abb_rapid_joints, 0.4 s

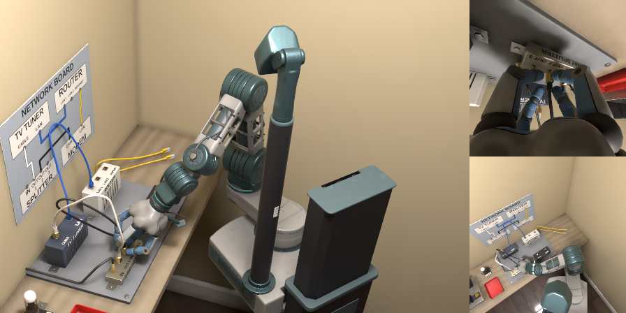R joints -8 -102 3 135 23 13 -16, 215 424 66, 20 55 -81, -47 78 41, 29, tips 0 -23 158, 24 0 157, 0 25 158, -24 0 158. Torso joints 552. Base. Camera -910 911 1312, 64 -47 -61, -55 -83 7
MoveAbsJ [-7.9,-102.0,3.0,134.8,22.6,12.5,-16.2], vmax, fine, tool0;
g_MoveTo 29.2;
Set_thumb [0.0,-23.1,157.7];
Set_index [23.5,0.0,157.3];
Set_middle [0.0,25.1,157.7];
Set_ring [-23.9,0.0,157.6];
Set_torso [552.1];
Set_base [0.0,0.0,0.0];

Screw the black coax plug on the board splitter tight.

MoveAbsJ [2.6,-78.4,8.4,127.8,-21.2,13.3,-72.0], vmax, fine, tool0;
g_MoveTo 30.5;
Set_thumb [0.0,-23.0,157.8];
Set_index [23.0,0.0,157.2];
Set_middle [0.0,26.9,157.9];
Set_ring [-23.6,0.0,157.7];
Set_base [-0.3,0.0,0.1];
